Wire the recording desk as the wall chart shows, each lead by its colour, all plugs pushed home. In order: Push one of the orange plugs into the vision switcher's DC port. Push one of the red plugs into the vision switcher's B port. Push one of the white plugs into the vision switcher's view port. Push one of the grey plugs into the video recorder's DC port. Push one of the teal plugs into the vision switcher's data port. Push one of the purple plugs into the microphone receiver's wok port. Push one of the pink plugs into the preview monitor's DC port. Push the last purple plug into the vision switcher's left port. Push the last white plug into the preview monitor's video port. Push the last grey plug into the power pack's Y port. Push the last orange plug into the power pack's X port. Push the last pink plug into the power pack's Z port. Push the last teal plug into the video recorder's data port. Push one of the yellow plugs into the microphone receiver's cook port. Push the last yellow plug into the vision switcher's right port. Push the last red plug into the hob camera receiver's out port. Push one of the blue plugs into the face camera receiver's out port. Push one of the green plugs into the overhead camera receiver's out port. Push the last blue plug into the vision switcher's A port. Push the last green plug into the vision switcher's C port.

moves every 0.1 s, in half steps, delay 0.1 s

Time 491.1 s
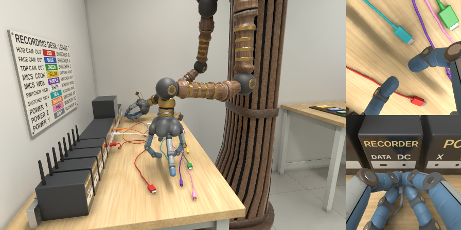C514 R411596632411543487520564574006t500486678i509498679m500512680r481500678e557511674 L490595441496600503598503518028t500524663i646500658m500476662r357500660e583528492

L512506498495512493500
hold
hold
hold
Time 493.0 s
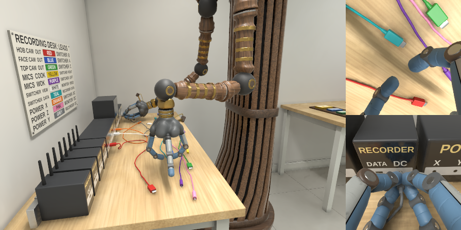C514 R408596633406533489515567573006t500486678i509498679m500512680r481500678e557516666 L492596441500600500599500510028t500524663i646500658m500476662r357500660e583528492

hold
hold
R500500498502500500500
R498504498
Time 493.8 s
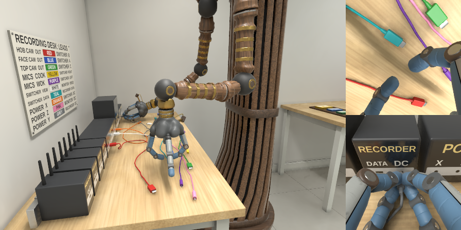C514 R407597632407534489515566573006t500486678i509498679m500512680r481500678e557517664 L492596441500600500599500510028t500524663i646500658m500476662r357500660e583528492

R498500500501500492500e512514472
R498498498501500492500e501504490
R498500500501500492500e488494512
R498502500501500494500t499507496i491501495m501486492r509501496e488492514
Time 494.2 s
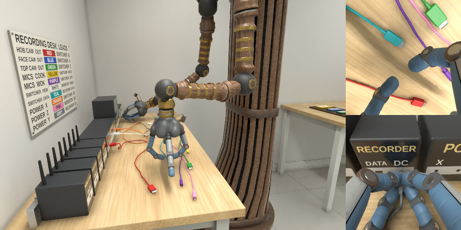C514 R406598632409539490519565574006t500486678i509498679m500512680r481500678e558518661 L493596441500600500599500510028t500524663i646500658m500476662r357500660e583528492

R500502500t499507496i490501494r510501495e493498507
Rt499508495i489501493m501484490r511501494e496500501
Rt499509495i487502492m501483489r513501493
Rt499510495m501482489r514500493
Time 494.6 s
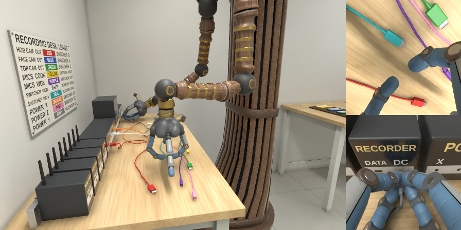C514 R406598632409541489520564574006t500486678i509498678m500512679r481500678e558517663 L492596441500600500599500510028t500524663i646500658m500476662r357500660e583528492

R504500499t499510495
R506498501t499509495
R510498501t499509494m500482489
R512496502
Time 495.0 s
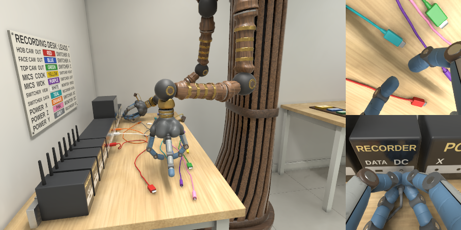C514 R407598632409541490520564574006t500486678i509498678m500512679r481500678e558517664 L492596441500600500599500510028t500524663i646500658m500476662r357500660e583528492

R514490502t499507496i491502495m500487492r508500495
R516486502t499507497
R512490502t499507497
Rt499507496m500487493r509501496
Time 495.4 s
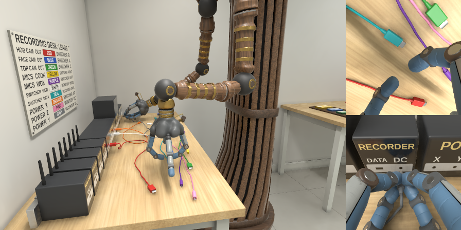C514 R410596633409541490520564574006t500486678i509498678m500512679r481500678e559515667 L492596441500600500599500510028t500524663i646500658m500476662r357500660e583528492

hold
hold
hold
R509504497500498502500e522520459
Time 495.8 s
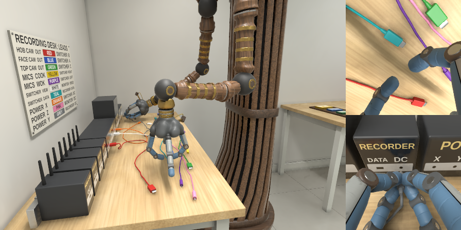C514 R410596633409541490520564574006t500486678i509498678m500512679r481500678e560515667 L492596441500600500599500510028t500524663i646500658m500476662r357500660e583528492

R511510496497498504500e541538415
R503506496499498506500
R490496499499498506500
R481492503499500506500t499508496i489502494m500484491r511500495
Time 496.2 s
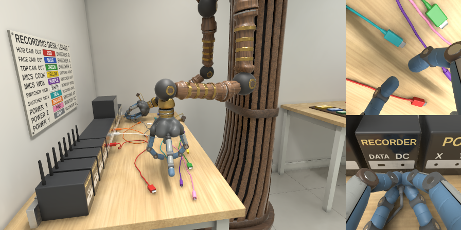C514 R410597632408538488517565574006t500486678i509498678m500512679r481500678e566521653 L493596441500600500599500510028t500524663i646500658m500476662r357500660e583528492

Rt499507496i491502495m500486492r509500496
R496498501t499507496
Rt499507496
Rt499507496
